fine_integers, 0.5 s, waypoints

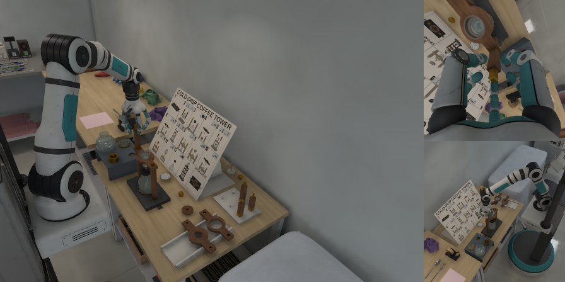R 438 351 333, 1 -2 -100, 0 100 -2, 50, tips 0 -34 146, 31 -10 146, 19 27 147, -19 26 147, -31 -10 146. Base. Camera 35 -762 1012, 51 67 -54, 82 -57 6
43785,35098,33316,3,31327,-299,5036,0,-3409,14637,3146,-997,14626,1924,2691,14652,-1878,2635,14650,-3137,-1026,14608,0,0,0

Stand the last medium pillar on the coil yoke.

45991,29282,37973,0,31328,-301,5233,0,-3401,14615,3200,-995,14603,2023,2806,14688,-1999,2764,14661,-3205,-1067,14588,-12,17,0
